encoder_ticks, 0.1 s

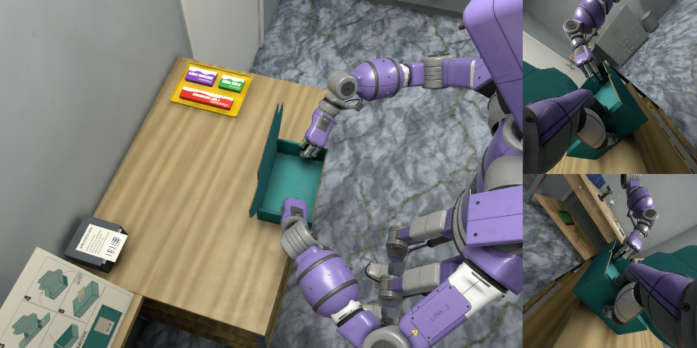R joints 37 40 -34 100 77 -58 -73, 457 -112 906, 37 14 -92, -3 99 14, 4, tips 15 39 122, 24 57 124, 5 58 125, -10 42 57. L joints 52 49 -58 101 81 -46 -56, 449 117 898, 26 -6 -96, -9 99 -9, 4, tips 14 -35 124, 24 -54 126, 6 -55 125, -10 -43 54. Torso joints 510. Base. Camera 379 555 1994, 15 -45 -88, -96 -29 -2
2468,2503,1664,3191,2927,1392,1218,4,15,39,122,24,57,124,5,58,125,-10,42,57,2641,2610,1392,3196,2969,1522,1409,4,14,-35,124,24,-54,126,6,-55,125,-10,-43,54,510,0,0,2048

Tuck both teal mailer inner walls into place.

2484,2496,1655,3180,2922,1375,1243,0,18,65,110,22,47,120,5,45,118,-10,43,56,2641,2604,1388,3185,2971,1517,1407,0,16,-59,114,22,-45,123,5,-44,119,-10,-43,56,509,0,0,2048
